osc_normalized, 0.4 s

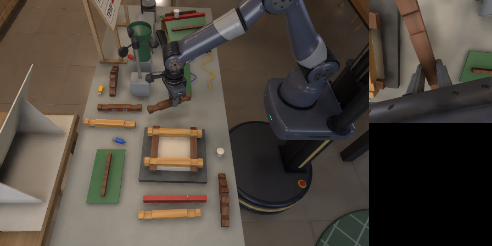R 574 48 91, -1 -1 -100, 42 -91 1, 23. Base. Camera 581 667 839, -5 -57 -82, -100 2 5

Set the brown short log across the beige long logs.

[0.096, 0.242, 0.113, -0.006, 0.004, 0.440, 0.99, 0.000, 0.000, 0.000]
